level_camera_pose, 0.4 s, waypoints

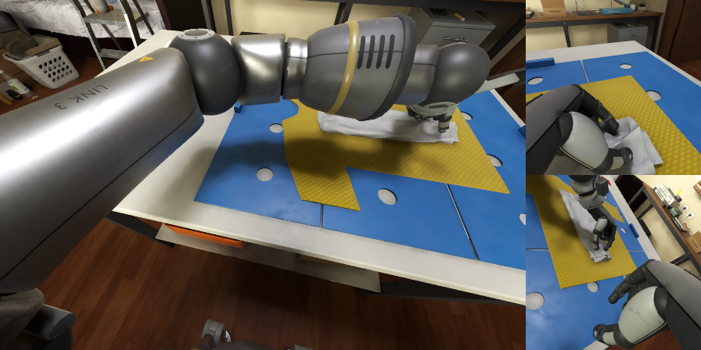R 508 139 107, 0 100 0, -40 0 92, 17, tips 12 18 105, 13 60 105, 5 37 62, -8 34 55, -18 33 50. L 375 251 298, 62 77 -14, -21 -1 -98, 15, tips 13 -20 104, 13 -58 105, 5 -37 62, -8 -34 56, -18 -33 50. Head 12 57. Camera 1082, 0 84 54, 100 0 0
R627535277500600500460500592017t500500500i500500500m500500500r500500500l500500500 L594563324562577486479499402015t500500500i500500500m500500500r500500500l500500500 E500500

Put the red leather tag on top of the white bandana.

Rt500499500 L590549327562577486479500402015l500500499
